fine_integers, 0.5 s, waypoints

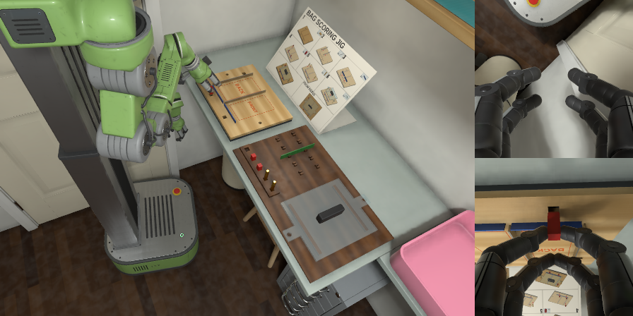R 339 175 954, 54 14 -83, -25 97 0, 8, tips 19 -11 145, 18 12 146, -18 5 145, -18 -5 146. L 169 241 601, -2 13 -99, -84 53 9, 29, tips 18 23 147, 18 -22 147, -18 -22 147, -18 23 147. Base. Camera 166 -769 1817, 18 55 -81, 98 -20 8
33889,17529,95404,-3229,25344,956,759,1859,-1113,14550,1842,1246,14560,-1842,507,14530,-1842,-460,14554,16858,24113,60056,-14791,27091,1965,2942,1842,2301,14656,1842,-2241,14659,-1842,-2242,14659,-1842,2291,14656,0,0,0

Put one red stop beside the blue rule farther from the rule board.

33813,17559,94950,-3351,25336,990,0,1857,968,13445,1842,-1734,12868,-1842,-2423,12598,-1842,2565,12526,16858,24129,60049,-14789,27091,1968,2939,1842,2259,14635,1842,-2267,14644,-1842,-2268,14644,-1842,2252,14621,1,0,0
